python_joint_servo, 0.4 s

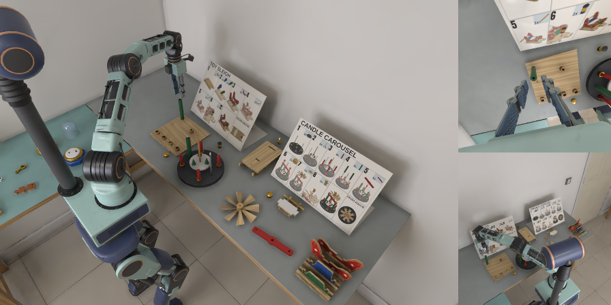R joints -42 55 -21 53 17 76 24, 577 354 187, -1 -1 -100, 2 -100 1, 36. Torso joints 391. Base. Camera -142 -784 1148, 47 50 -73, 73 -68 0
arm.servo_j([-0.739, 0.955, -0.367, 0.924, 0.298, 1.319, 0.418])
arm.gripper.move(0.036)
torso.move(0.391)
base.move(0.000, 0.000, 0.000)

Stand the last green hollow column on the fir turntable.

arm.servo_j([-0.742, 0.966, -0.362, 0.945, 0.299, 1.278, 0.416])
